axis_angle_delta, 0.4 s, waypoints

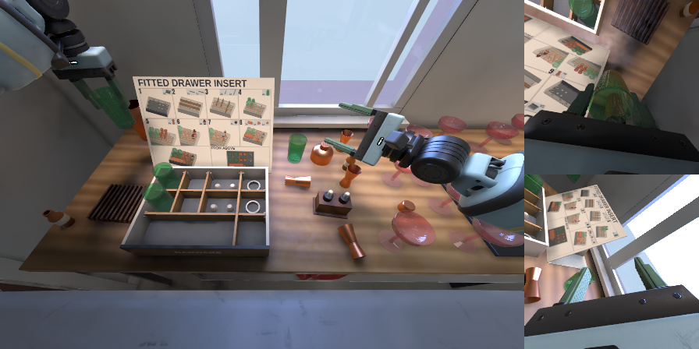R 563 -188 226, 68 73 -10, 37 -22 90, 79. L 641 410 240, 1 0 -100, -14 99 0, 61. Base. Head 0 52. Camera 193 0 493, 62 0 -79, 0 -100 0

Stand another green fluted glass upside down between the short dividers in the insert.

right position: -3.6 14.4 5.4; rotation: 0.34 -0.35 0.87 26.3
left position: 0.0 0.0 0.0; gripper: 5.1
base: 0.0 0.0 0.0
